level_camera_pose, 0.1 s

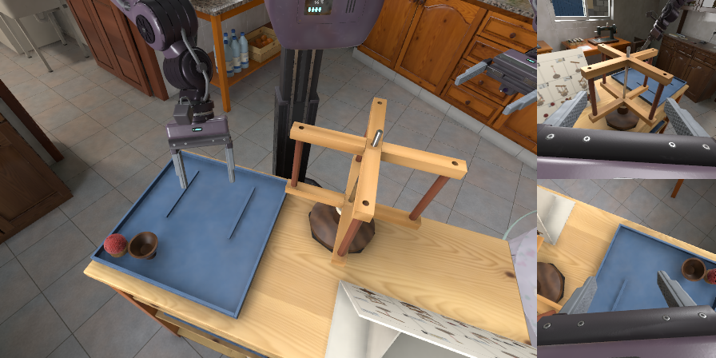R -119 429 355, 9 88 -46, -99 2 -15, 86. L 471 329 518, -87 26 -41, -43 0 90, 110. Base. Camera 690, 1 77 64, 100 -1 0
R470607339509588454401502485086 L618582380413526459457500590110 B500500500

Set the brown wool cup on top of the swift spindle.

R458617335515587454404501471086 L618582379413526459457500590110
